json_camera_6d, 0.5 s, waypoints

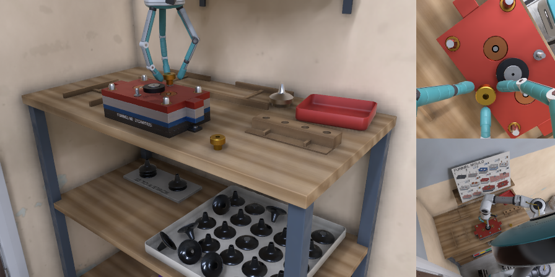R -88 -146 898, 2 92 40, -97 -8 24, 37, tips 0 -25 199, 22 12 199, -21 12 199. Base. Camera 311, -2 -92 -39
{"arm": {"position": [-0.088, -0.146, 0.898], "rotation": [-0.253, 0.388, -0.886, -0.967, -0.079, 0.241], "gripper": 0.037, "thumb": [0.000, -0.025, 0.199], "index": [0.022, 0.012, 0.199], "middle": [-0.021, 0.012, 0.199]}, "base": [0.000, 0.000, 0.000]}

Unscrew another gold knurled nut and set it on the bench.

{"arm": {"position": [-0.087, -0.145, 0.898], "rotation": [-0.277, 0.386, -0.880, -0.961, -0.089, 0.263], "gripper": 0.024, "thumb": [0.000, -0.016, 0.199], "index": [0.016, 0.009, 0.199], "middle": [-0.017, 0.010, 0.199]}, "base": [0.000, 0.000, 0.000]}
